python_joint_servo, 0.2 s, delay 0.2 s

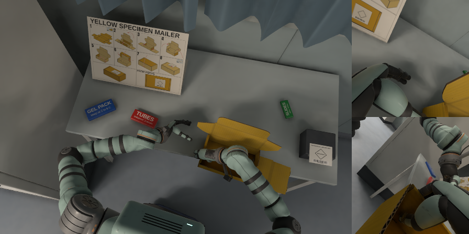R joints 47 37 -48 102 98 -69 -23, 432 -21 835, 8 14 -99, -8 99 13, 6, tips 14 31 104, 18 50 104, 4 49 105. L joints 35 47 -45 113 40 -48 144, 506 65 882, 20 -93 -32, -81 -34 47, 81, tips 13 9 104, 18 -87 105, 4 -88 105. Torso joints 239. Base. Camera 130 -23 2070, 33 13 -94, 37 -93 0
right.servo_j([0.822, 0.653, -0.840, 1.772, 1.702, -1.210, -0.408])
right.gripper.move(0.006)
right.move_thumb(0.014, 0.031, 0.104)
right.move_index(0.018, 0.050, 0.104)
right.move_middle(0.004, 0.049, 0.105)
left.servo_j([0.606, 0.812, -0.785, 1.981, 0.706, -0.841, 2.512])
left.gripper.move(0.081)
left.move_thumb(0.013, 0.009, 0.104)
left.move_index(0.018, -0.087, 0.105)
left.move_middle(0.004, -0.088, 0.105)
torso.move(0.239)
base.move(0.000, 0.000, 0.000)

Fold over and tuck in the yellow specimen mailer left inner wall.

right.servo_j([0.824, 0.654, -0.840, 1.775, 1.702, -1.211, -0.404])
right.gripper.move(0.010)
right.move_thumb(0.014, 0.028, 0.104)
right.move_index(0.018, 0.053, 0.104)
right.move_middle(0.004, 0.052, 0.105)
left.servo_j([0.604, 0.841, -0.784, 1.987, 0.720, -0.819, 2.503])
left.move_index(0.017, -0.087, 0.106)
